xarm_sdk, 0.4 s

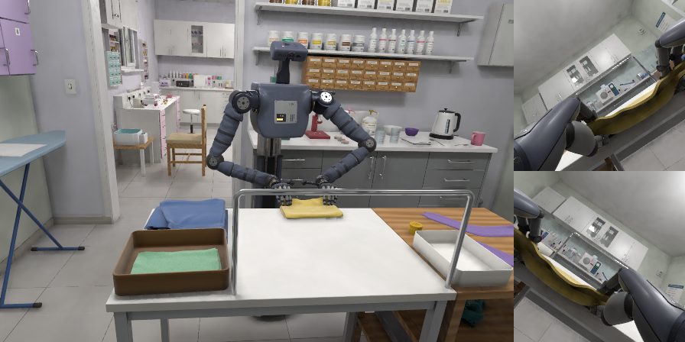R 404 -70 20, 81 -1 -58, 58 -3 81, 4, tips 15 36 125, 21 55 127, 4 54 126, -13 49 122, -28 49 109. L 435 102 20, 76 -28 -58, -56 17 -81, 6, tips 15 -34 125, 21 -54 126, 4 -55 126, -12 -50 122, -28 -49 109. Base. Camera 1665 -623 614, -91 28 -31, 28 96 4
right.set_servo_cartesian([404.4, -70.3, 20.4, 125.7, -1.2, 88.6])
right.set_gripper_position(32)
right.move_thumb(15.1, 36.3, 124.9)
right.move_index(20.5, 55.3, 126.7)
right.move_middle(4.1, 54.4, 126.5)
right.move_ring(-13.1, 48.7, 122.2)
right.move_little(-28.0, 49.0, 109.4)
left.set_servo_cartesian([435.2, 102.0, 20.3, -125.7, -1.6, -108.9])
left.set_gripper_position(52)
left.move_thumb(14.8, -33.6, 125.0)
left.move_index(20.6, -53.9, 126.5)
left.move_middle(3.5, -54.9, 126.5)
left.move_ring(-12.4, -49.6, 122.1)
left.move_little(-27.6, -48.9, 109.2)
base.move(0.0, 0.0, 0.0)

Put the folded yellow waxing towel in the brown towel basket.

right.set_servo_cartesian([411.4, -71.0, 62.5, 130.0, -1.9, 88.5])
right.set_gripper_position(0)
right.move_thumb(18.7, 70.1, 108.9)
right.move_index(19.2, 33.3, 117.6)
right.move_middle(4.7, 43.9, 121.1)
right.move_ring(-11.8, 43.3, 119.6)
right.move_little(-27.5, 49.8, 109.4)
left.set_servo_cartesian([443.8, 101.3, 63.5, -130.0, -2.0, -109.2])
left.set_gripper_position(0)
left.move_thumb(19.3, -67.8, 109.5)
left.move_index(19.6, -33.7, 117.3)
left.move_middle(4.6, -43.7, 121.0)
left.move_ring(-11.4, -44.5, 119.7)
left.move_little(-27.7, -49.6, 109.2)
base.move(-0.1, 0.0, 0.0)
